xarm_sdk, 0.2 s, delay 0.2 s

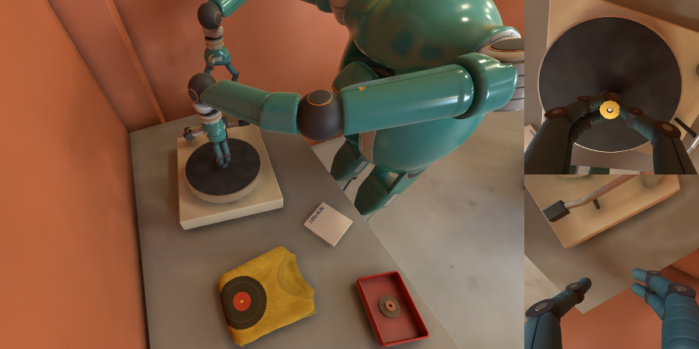R 421 -390 921, 0 -1 -100, 86 -51 0, 56, tips 0 -37 146, 12 36 147, -12 35 147. L 521 -93 873, 0 0 -100, 7 -100 0, 16, tips 0 17 145, 12 -17 146, -12 -16 145. Base. Camera 573 471 1447, -19 -60 -78, -93 37 -5
right.set_servo_cartesian([420.6, -390.5, 921.1, 180.0, 0.5, 59.2])
right.set_gripper_position(375)
right.move_thumb(0.0, -37.2, 145.8)
right.move_index(11.5, 35.7, 146.6)
right.move_middle(-11.5, 35.5, 146.6)
left.set_servo_cartesian([521.2, -93.4, 872.6, -179.9, 0.0, 4.2])
left.set_gripper_position(110)
left.move_thumb(0.0, 16.8, 144.6)
left.move_index(11.5, -16.9, 145.7)
left.move_middle(-11.5, -16.2, 145.5)
base.move(0.0, 0.0, 0.0)

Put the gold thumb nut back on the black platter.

right.set_servo_cartesian([420.7, -390.4, 921.1, 180.0, 0.5, 59.2])
right.set_gripper_position(374)
right.move_thumb(0.0, -37.1, 145.9)
right.move_index(11.5, 36.1, 146.6)
right.move_middle(-11.5, 35.5, 146.7)
left.set_servo_cartesian([519.3, -92.3, 871.5, -180.0, 0.0, -49.6])
left.set_gripper_position(9)
left.move_thumb(0.0, -1.8, 136.2)
left.move_index(11.5, -0.9, 139.4)
left.move_middle(-11.5, -1.8, 139.9)
base.move(-0.1, -0.1, 0.0)
